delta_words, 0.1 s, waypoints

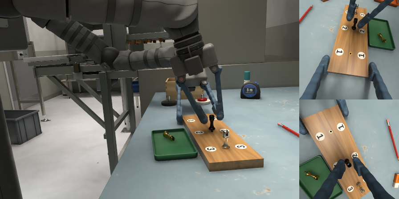R 137 168 534, 28 96 3, 93 -27 -24, 21. L 133 207 667, 3 71 -71, -100 0 -4, 100. Camera 1009, -2 22 98, 100 7 0

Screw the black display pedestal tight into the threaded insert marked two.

R up 1 tipnear 14 ccw 46 tipright 1 close 3 L right 0 cw 1 close 9
